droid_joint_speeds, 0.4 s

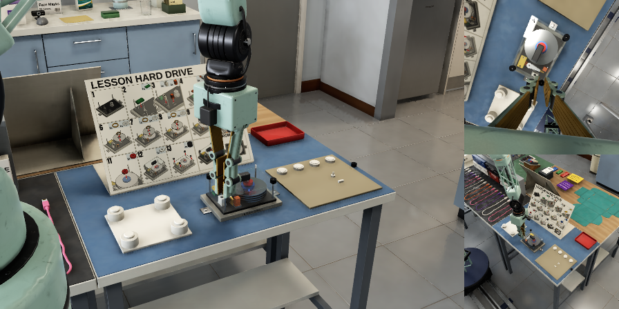R joints -13 52 119 0 9 -163, 668 151 82, 0 0 -100, -7 -100 0, 14. Torso joints 288. Base. Camera -110 -517 665, 69 57 -44, 64 -77 0

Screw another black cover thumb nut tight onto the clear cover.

[0.00, 0.00, -0.01, -0.03, 0.01, 0.96, 1.00, 0.000, 0.000, 0.000, 0.000]
